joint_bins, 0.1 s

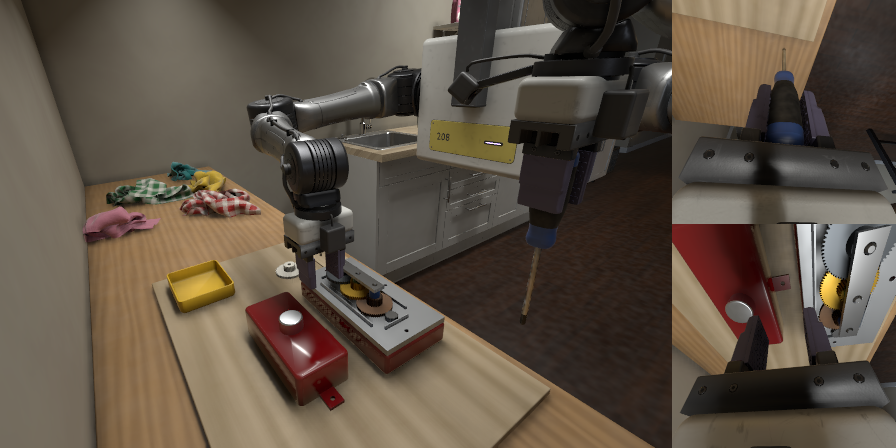R joints 83 11 -92 89 83 -86 -10, 507 36 140, 1 0 -100, -100 3 -1, 40. L joints 94 65 -75 123 102 -104 149, 407 303 317, 0 0 -100, -100 3 0, 29. Torso joints 382. Base. Camera 761 436 427, -53 -75 -40, -80 59 -3

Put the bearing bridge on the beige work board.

127 130 128 141 127 127 139 109 128 128 128 128 128 128 128 1 128 128 128 128
